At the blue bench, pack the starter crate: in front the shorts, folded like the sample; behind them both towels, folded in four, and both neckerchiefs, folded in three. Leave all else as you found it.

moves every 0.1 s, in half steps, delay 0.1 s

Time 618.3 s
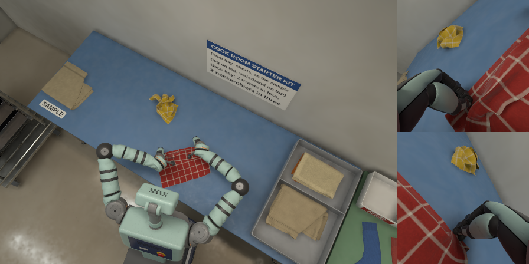C570 R486925383501600498475502597000t511545603i518539604m503536604e544872309 L434925366500600498521498402000t511464603i517463603m504457605e368856352

hold
Rt506528482i496478486
Ri496479487m501495497
hold
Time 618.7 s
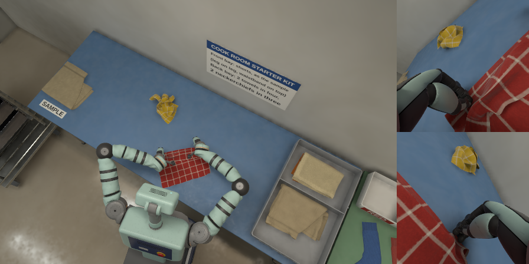C570 R486925383501600498475502597000t511548602i518537603m504532601e544872309 L434925366500600498521498402000t511464603i517463603m504457605e368856352

Rt507526483
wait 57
R498488498
R498478498502500500500
R498476498
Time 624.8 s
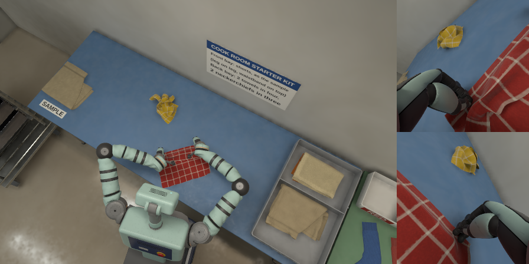C570 R486924383501600498475502597000t510548601i518536603m504532602e544871309 L434925366500600498521498402000t511464603i517463603m504457605e368856352

R500478498
R500476500502500500500
R500478500t502488504i500505502m499510504
R498486498i501505501m499510503
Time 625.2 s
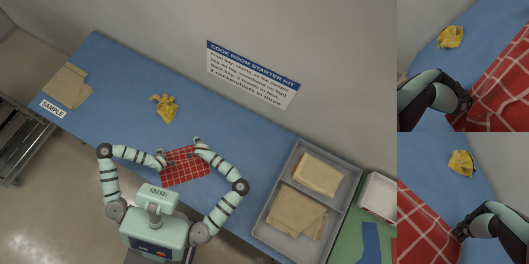C570 R486919383500600500475500597000t510548601i518536603m504532602e544869308 L434925366500600498521498402000t511464603i517463603m504457605e368856352

Rt501489504i501504500
Rt500492503i501501499
Rt500493503i501500500m498507504
Rt499490503i501502500m498507504
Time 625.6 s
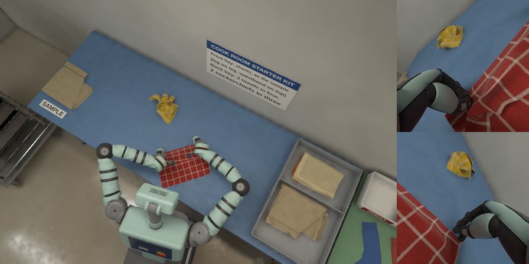C570 R486918383500600500475500597000t512546602i519541604m504535601e544869308 L434925366500600498521498402000t511464603i517463603m504457605e368856352

Rt499489503i501500500m498508504 Lt506470483i498516490m501512493
Rt498483504i502507502m498512505 L498498498t504481491i499506496m500504497
Rt498475504i502518503m498522505 L498498498498500500500t502504499i501486502m500488501
R499496496t498467503i501527501m497529504 Lt502522501i502474503m501479500
Ri500520500m499526502 L498498498498500500500t502527502i501473501m501482500
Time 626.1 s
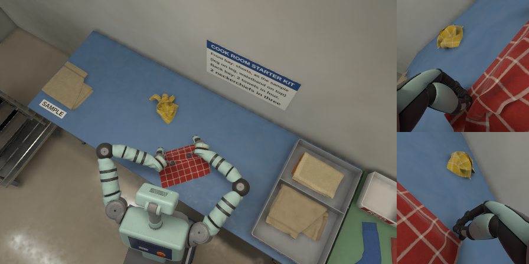C570 R486918383500600500475500597000t512542603i521545605m503542603e544869308 L434925366500600497521497402000t511463603i517458604m503454605e368856352

Rt500481499i499514499m501515499 L500498498496500499500t501522502i500475500m501485500
R500498498i498506500 L500500498t500515500i499480498m500491499
Rt501495499m501503500 L498500498498500500500t500509499i500485498
R499498496 L498498498498500500500t500501500i500490499m500497500
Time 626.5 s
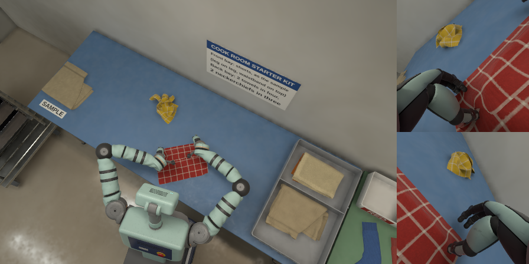C570 R486918383500600500475500597045t511511605i520568605m502568605e544869308 L434924366501600496521495402045t513489604i518431604m503432605e368856352

Ri499500500m501501500 L500498498496500499500t500498500i500495500
R499496496t501500500 L501498496i500499501
Ri499500500 Li500502501m500500501
L500498498498500500500i500504501m500501500
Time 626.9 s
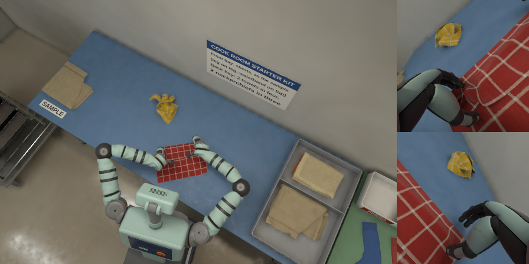C570 R486918382500600500475500597047t511510604i519569605m503569605e544869307 L434924366501600494520494402049t513489604i518424604m503431605e367856352

Rt501500500i499500500 L500498498496500499500i500506501m500502500
R499496496 Li500507501
L499498496496500499500i500507501m500502500
Li500507501
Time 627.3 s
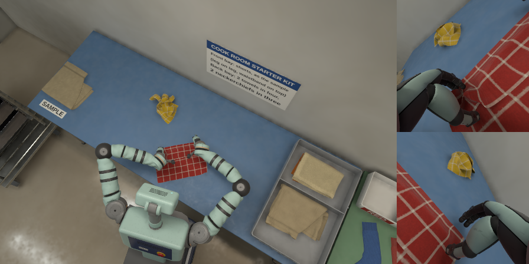C570 R486918382500600500475500597047t512510605i518569605m503569605e545869307 L434924366501600493520492402046t513489604i518428605m503432605e367856352

R501498496 L501500496496500497500i500506501
hold
hold
hold
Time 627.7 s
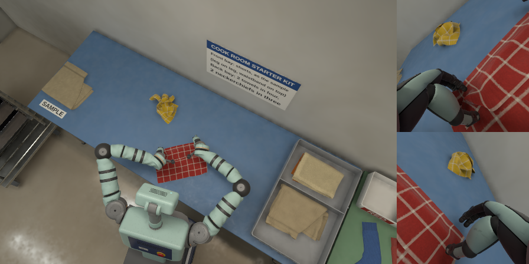C570 R486918382500600500475500597047t512510605i518569605m503569605e545869307 L434924365502600491520490403042t513489604i518435606m503433605e366856352

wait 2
R498496500 L498496498i500501499
L498490498i500500499
R496498501 L500482498502498500500
R495498503 L501476496504498503500i500498500
